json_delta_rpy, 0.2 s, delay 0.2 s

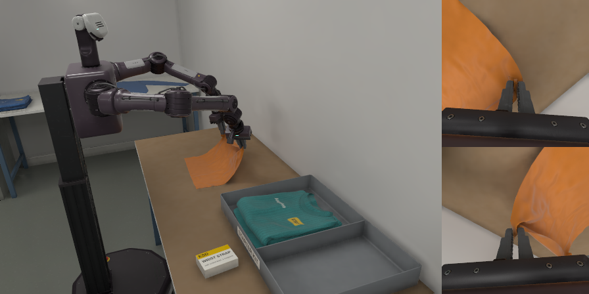R 659 -142 973, 34 35 -87, -80 60 -7, 8. L 661 153 940, 20 0 -98, 80 57 17, 7. Base. Camera 107 -1569 1645, 27 87 -40, 95 -32 -5

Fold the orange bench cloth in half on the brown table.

{"right": {"position": {"x": -10.4, "y": -0.5, "z": -11.7}, "rotation": {"roll": 0.2, "pitch": 0.7, "yaw": -0.5}, "grip": 0.04}, "left": {"position": {"x": -6.2, "y": 1.6, "z": -10.4}, "rotation": {"roll": 0.0, "pitch": 1.9, "yaw": 0.4}}}
